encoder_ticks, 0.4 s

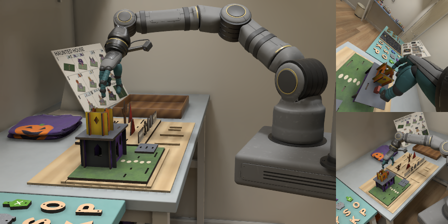R joints 30 55 70 70 -12 69 -68, 524 176 202, -4 8 -100, -2 100 8, 41, tips 13 3 101, 13 77 103, 6 36 62. Torso joints 520. Base. Camera -94 1107 415, 42 -88 -23, -90 -43 -1
2394,2677,2842,2840,1914,2833,1275,41,13,3,101,13,77,103,6,36,62,520,0,0,2048

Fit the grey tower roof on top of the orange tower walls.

2540,2551,2851,3055,1961,2634,1415,43,11,2,100,13,78,100,6,37,62,520,0,0,2048
